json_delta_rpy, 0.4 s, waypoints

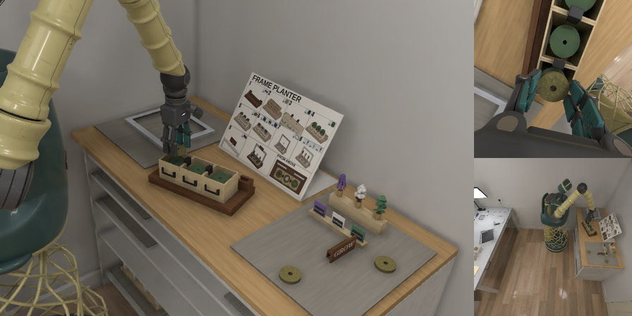R 527 117 141, 0 -1 -100, -76 -64 1, 54. Base. Camera 260 -1173 915, 29 80 -53, 95 -32 4

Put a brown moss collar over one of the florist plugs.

{"arm": {"position": {"x": -0.7, "y": 1.7, "z": -9.2}, "rotation": {"roll": 0.4, "pitch": 0.0, "yaw": -0.1}, "grip": 0.39}}
